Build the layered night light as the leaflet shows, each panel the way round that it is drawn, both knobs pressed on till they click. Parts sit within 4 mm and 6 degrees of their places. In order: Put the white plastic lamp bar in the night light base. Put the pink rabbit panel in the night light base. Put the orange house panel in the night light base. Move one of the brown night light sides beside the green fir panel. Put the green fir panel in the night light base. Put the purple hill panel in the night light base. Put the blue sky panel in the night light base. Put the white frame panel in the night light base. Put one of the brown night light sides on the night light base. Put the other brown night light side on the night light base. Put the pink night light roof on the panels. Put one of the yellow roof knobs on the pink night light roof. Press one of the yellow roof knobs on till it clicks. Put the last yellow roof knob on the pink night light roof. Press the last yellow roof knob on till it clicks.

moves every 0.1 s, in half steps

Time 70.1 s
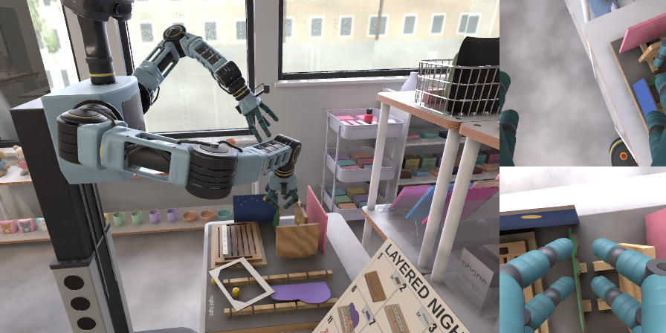C524 R521631469499593537600501498014t519485631i519515631m481515631r481485631e478567387 L513583511557582495474513404112t519566631i519434631m481434631r481566631e432514567

R496518504504494496500
hold
hold
hold
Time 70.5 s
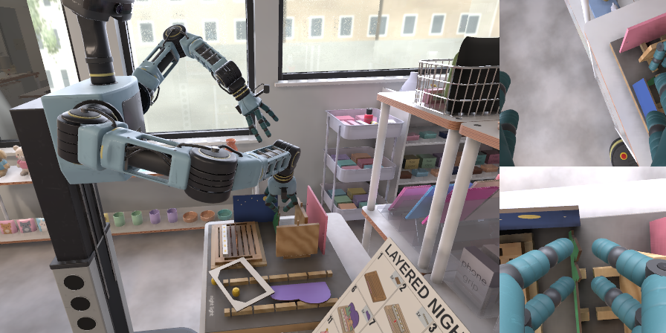C524 R521634470499592539600500502014t519485631i519515631m481515631r481485631e477569387 L513583511557582495474513404112t519566631i519434631m481434631r481566631e432514567

hold
R498498500
hold
L496498498
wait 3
R496510498
R494520497500502500500
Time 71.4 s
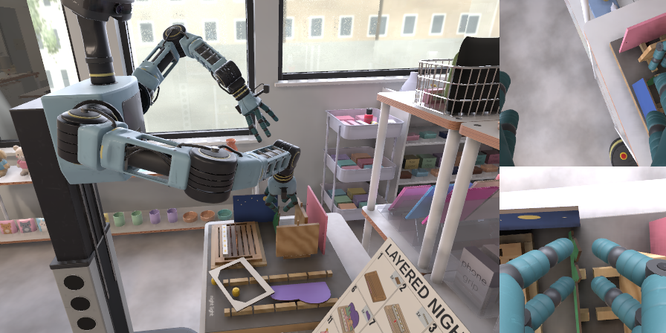C524 R521635470500592539600499502014t519485631i519515631m481515631r481485631e477569387 L513583511557582495474513404112t519566631i519434631m481434631r481566631e432514567

R492530499
R492534499
R492536499
R492536497e499510508
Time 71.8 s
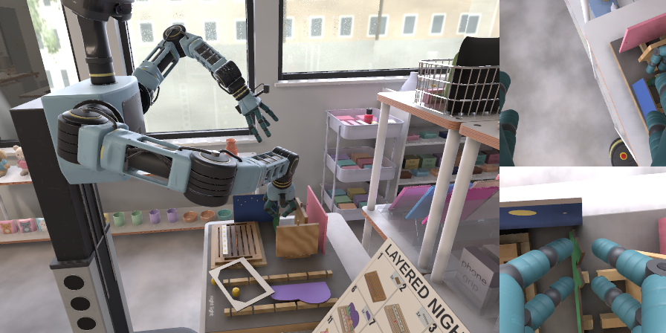C524 R520639470500592539600500502014t519485631i519515631m481515631r481485631e477572387 L513583511557582495474513404112t519566631i519434631m481434631r481566631e432514567

R490532497500498500500
R486528497500496500500
R484518496502490500500
R482508496502486500500
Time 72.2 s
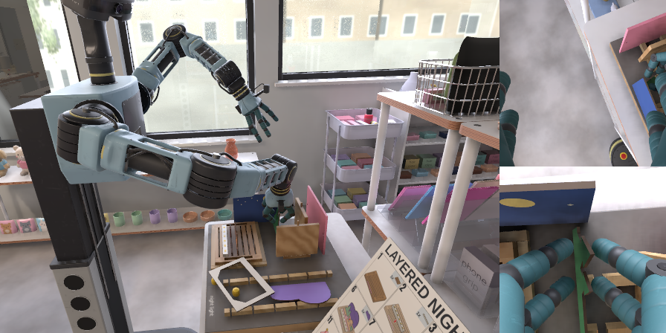C524 R518645470499592539600500504014t519485631i519515631m481515631r481485631e477573388 L513583511557582495474513404112t519566631i519434631m481434631r481566631e432514567

R486502497502488500500
hold
hold
R496498500500498500500t500506500i500496500m500495500r500505500
